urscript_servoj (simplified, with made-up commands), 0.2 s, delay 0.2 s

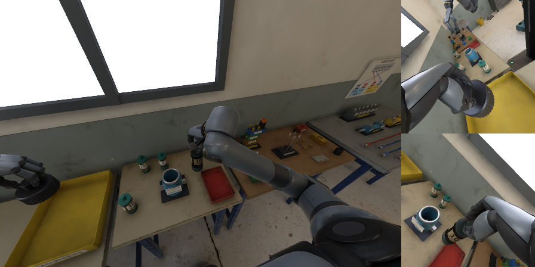R joints 26 43 -28 140 32 -98 45, 485 -117 299, 5 0 -100, 96 26 5, 5, tips 16 39 122, 25 60 124, 6 61 124, -13 57 121. L joints 91 92 -121 68 -21 78 65, 520 452 277, 3 -1 -100, -10 100 -1, 30, tips 16 -24 123, 25 -68 125, 6 -72 125, -14 -63 121. Torso joints 743. Base. Camera 132 -25 687, 73 -22 -65, -29 -96 0
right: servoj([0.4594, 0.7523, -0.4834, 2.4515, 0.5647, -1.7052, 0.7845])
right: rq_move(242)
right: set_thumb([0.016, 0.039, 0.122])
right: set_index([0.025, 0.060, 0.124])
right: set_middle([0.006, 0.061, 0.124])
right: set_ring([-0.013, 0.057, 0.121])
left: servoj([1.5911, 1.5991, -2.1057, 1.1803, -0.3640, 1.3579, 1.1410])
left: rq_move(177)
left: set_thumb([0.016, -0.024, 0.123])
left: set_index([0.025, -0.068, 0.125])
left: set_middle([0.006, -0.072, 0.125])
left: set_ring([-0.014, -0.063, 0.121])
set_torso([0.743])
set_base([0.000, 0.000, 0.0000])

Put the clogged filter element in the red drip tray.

right: servoj([0.1113, 0.6204, -0.1805, 2.5131, 0.5087, -1.6738, 0.4314])
right: rq_move(255)
right: set_thumb([0.022, 0.068, 0.107])
right: set_index([0.023, 0.040, 0.115])
right: set_middle([0.006, 0.049, 0.118])
right: set_ring([-0.014, 0.057, 0.121])
left: servoj([1.5924, 1.6006, -2.1054, 1.1804, -0.3654, 1.3587, 1.1412])
left: rq_move(216)
left: set_thumb([0.022, -0.064, 0.106])
left: set_index([0.023, -0.045, 0.117])
left: set_middle([0.006, -0.054, 0.119])
set_base([0.000, 0.000, 0.0004])
